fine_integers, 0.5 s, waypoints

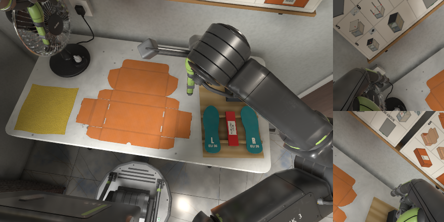R 439 -222 414, 0 0 -100, 100 0 0, 72, tips 15 -12 123, 15 105 124, 6 44 75, -10 40 66, -22 39 60. L 529 177 417, 0 0 -100, -100 1 0, 96, tips 15 12 123, 24 -105 124, 6 -106 125, -10 -40 66, -21 -39 60. Base. Camera 173 -187 809, 35 4 -94, 14 -99 1
43941,-22161,41415,-22202,-22193,17,7192,1512,-1232,12298,1544,10533,12380,639,4388,7456,-1013,4046,6629,-2159,3897,6039,52943,17737,41661,22104,-22304,-40,9600,1513,1231,12298,2384,-10537,12435,594,-10617,12530,-1004,-3986,6608,-2123,-3921,5979,0,0,0

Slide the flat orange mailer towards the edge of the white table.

43956,-22147,41415,-22195,-22187,5,7169,1492,-1200,12307,1577,10564,12423,641,4386,7445,-1024,4067,6625,-2139,3899,6005,53921,15843,37526,21091,-23266,143,9600,1509,1199,12309,2308,-10565,12424,601,-10619,12530,-1010,-3979,6600,-2138,-3902,6021,-3,-11,2
